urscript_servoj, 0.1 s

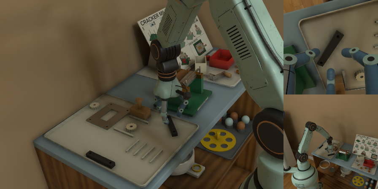R joints 42 23 117 9 35 -73, 302 -290 60, 0 0 -100, 91 41 0, 50, tips 0 -33 147, 29 17 147, -29 17 147. Torso joints 279. Base. Camera 113 622 713, 25 -82 -52, -97 -24 -9
servoj([0.7382, 0.3953, 2.0466, 0.1538, 0.6075, -1.2792])
rq_move(165)
set_thumb([0.000, -0.033, 0.147])
set_index([0.029, 0.017, 0.147])
set_middle([-0.029, 0.017, 0.147])
set_torso([0.279])
set_base([0.000, 0.000, 0.0000])

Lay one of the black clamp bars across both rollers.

servoj([0.7375, 0.4213, 2.0389, 0.1626, 0.5977, -1.2874])
rq_move(180)
set_thumb([0.000, -0.029, 0.145])
set_index([0.023, 0.013, 0.145])
set_middle([-0.023, 0.013, 0.145])
